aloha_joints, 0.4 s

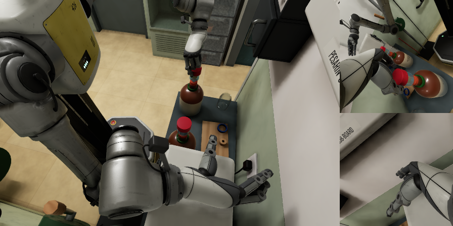R joints 14 24 26 143 38 -88 82, 555 -375 1128, 63 68 -37, 73 -69 -3, 104, tips 9 -10 133, 25 112 135, 7 113 135, -11 113 131. L joints 77 61 -78 126 103 -42 -52, 519 58 975, 25 -16 -95, 47 88 -3, 38, tips 12 -13 134, 16 -88 135, 7 -47 79, -11 -44 70. Torso joints 727. Base. Camera 417 -483 1474, -1 53 -85, 100 0 -2
[1.340, 1.060, -1.353, 2.194, 1.803, -0.729, -0.902, 0.37, 0.012, -0.013, 0.134, 0.016, -0.088, 0.135, 0.007, -0.047, 0.079, -0.011, -0.044, 0.070, 0.238, 0.417, 0.447, 2.493, 0.663, -1.530, 1.425, 1.00, 0.009, -0.010, 0.133, 0.025, 0.112, 0.135, 0.007, 0.113, 0.135, -0.011, 0.113, 0.131, 0.727, 0.000, 0.000, 0.000]

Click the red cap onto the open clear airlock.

[1.371, 1.075, -1.347, 2.199, 1.842, -0.738, -0.905, 0.37, 0.012, -0.013, 0.134, 0.016, -0.088, 0.135, 0.007, -0.047, 0.080, -0.011, -0.044, 0.071, 0.238, 0.416, 0.448, 2.493, 0.663, -1.529, 1.424, 1.00, 0.009, -0.010, 0.133, 0.025, 0.112, 0.135, 0.007, 0.113, 0.135, -0.011, 0.113, 0.131, 0.727, 0.000, 0.000, 0.000]
